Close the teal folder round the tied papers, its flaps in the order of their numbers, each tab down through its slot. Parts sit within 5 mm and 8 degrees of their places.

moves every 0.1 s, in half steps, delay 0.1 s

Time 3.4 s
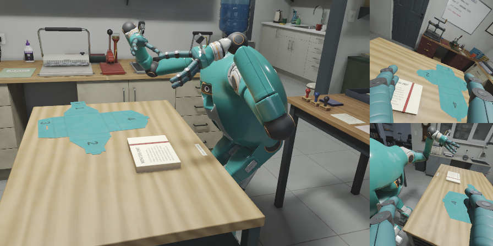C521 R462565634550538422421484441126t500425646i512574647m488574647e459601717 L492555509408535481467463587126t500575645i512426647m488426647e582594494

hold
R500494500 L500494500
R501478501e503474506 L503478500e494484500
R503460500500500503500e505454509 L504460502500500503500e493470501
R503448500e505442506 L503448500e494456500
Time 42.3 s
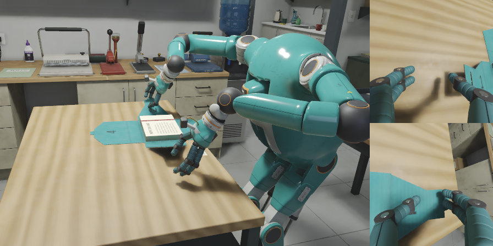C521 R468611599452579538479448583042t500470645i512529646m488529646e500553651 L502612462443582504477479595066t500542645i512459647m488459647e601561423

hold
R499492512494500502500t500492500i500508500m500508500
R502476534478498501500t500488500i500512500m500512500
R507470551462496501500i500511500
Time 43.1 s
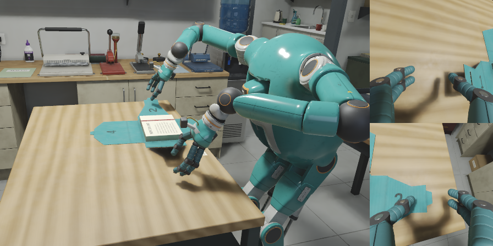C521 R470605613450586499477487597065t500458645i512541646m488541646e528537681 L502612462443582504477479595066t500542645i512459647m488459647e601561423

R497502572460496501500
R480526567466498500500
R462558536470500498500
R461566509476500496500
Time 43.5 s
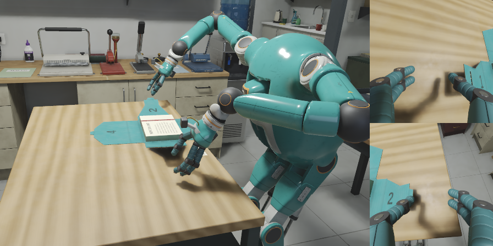C521 R468609625449584478476511597066t500458645i512541646m488541646e543527686 L502612462443582504477479595066t500542645i512459647m488459647e601561423

R478538499
hold
hold
hold
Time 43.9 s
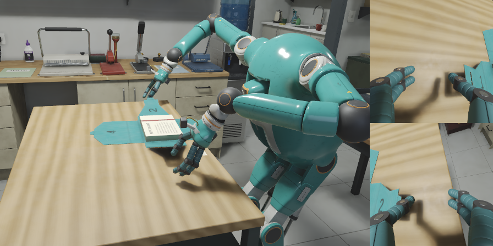C521 R464616625451582472476518595066t500458645i512541646m488541646e540531686 L502612462443582504477479595066t500542645i512459647m488459647e601561423

R500462502t500508500i500492500m500492500
R500428500502500498500t500503500i500498500m500498500
R503432484512500497500t500511499i500492499m500492499
R504460464524500494500t500505500i500495500m500495500
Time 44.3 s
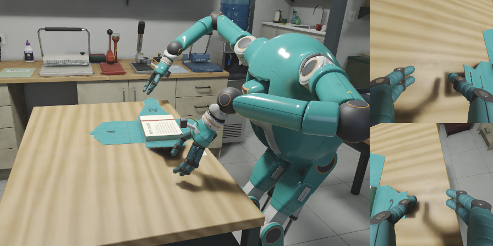C521 R464605624452584475477515596056t500464645i512536646m488537646e542528686 L502612462443582504477479595066t500542645i512459647m488459647e601561423

R503484456530500494500t500504500
R501496456532500494500t500503501i500496501m500496501e428538471
R503502456532500494500t500505500i500496500m500496500
R505504454532502494500t500515497i500489498m500489498
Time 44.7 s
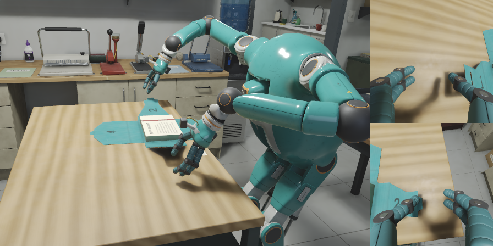C521 R464603616455589493476496597046t500469645i512531647m488531647e532534683 L502612462443582504477479595066t500542645i512459647m488459647e601561423

R507522456528502494500t500503500i500497500m500497500
R505534458520500495500t500496501i500501501m500501501
R501540480498500494500i500504501m500504501
R498534504478500493500
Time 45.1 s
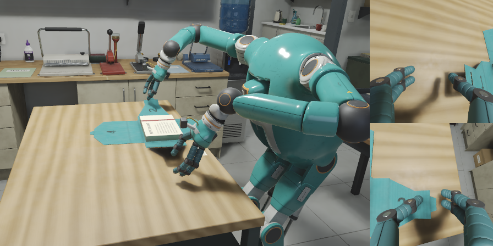C521 R465609607459591507476483596040t500471645i512528647m488528647e516544672 L502612461443582504476479595066t500542645i512459647m488459647e601561423

R499520512480500495500t500499500
hold
R500500500498500500500
hold
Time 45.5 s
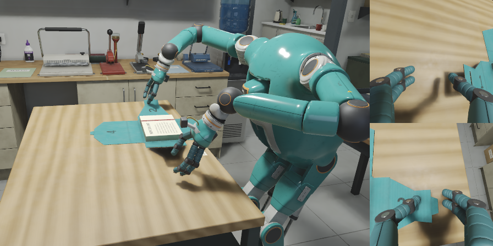C521 R466612609462592499476491597042t500470646i512529647m488529647e519543675 L502612462443582504477479595066t500542645i512459647m488459647e601561423

R500500500
R499504492502500500500
R499508486508500503500
R501506484516500503500
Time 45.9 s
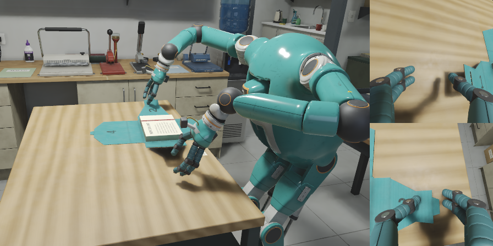C521 R465613607461592501476489596042t500470646i512529647m488529647e517544674 L502612462443582504477479595066t500542645i512459647m488459647e601561423

R503502484520500505500
R503498486524500506500
R505498486526500506500m500499500
R503498486528500508500t500499500m500498500
